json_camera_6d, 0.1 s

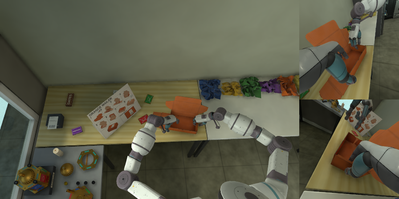R 410 213 1830, -5 48 88, -98 -19 4, 7, tips 21 38 153, 24 77 155, 8 54 93. L 185 218 1727, 22 56 80, -77 61 -22, 53, tips 22 -9 153, 22 -112 155, 9 -54 93. Base. Camera 2578, -1 -47 -88
{"right": {"position": [0.410, 0.213, 1.830], "rotation": [-0.192, 0.857, -0.478, -0.980, -0.194, 0.044], "gripper": 0.007, "thumb": [0.021, 0.038, 0.153], "index": [0.024, 0.077, 0.155], "middle": [0.008, 0.054, 0.093]}, "left": {"position": [0.185, 0.218, 1.727], "rotation": [0.606, 0.565, -0.560, -0.765, 0.606, -0.216], "gripper": 0.053, "thumb": [0.022, -0.009, 0.153], "index": [0.022, -0.112, 0.155], "middle": [0.009, -0.054, 0.093]}, "base": [0.000, 0.000, 0.000]}

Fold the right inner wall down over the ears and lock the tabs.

{"right": {"position": [0.409, 0.213, 1.830], "rotation": [-0.212, 0.855, -0.474, -0.975, -0.215, 0.049], "gripper": 0.007, "thumb": [0.021, 0.038, 0.153], "index": [0.024, 0.077, 0.155], "middle": [0.008, 0.054, 0.093]}, "left": {"position": [0.195, 0.206, 1.734], "rotation": [0.487, 0.677, -0.551, -0.859, 0.486, -0.162], "gripper": 0.041, "thumb": [0.021, -0.019, 0.153], "index": [0.021, -0.105, 0.155], "middle": [0.008, -0.055, 0.094]}, "base": [0.000, 0.000, 0.000]}
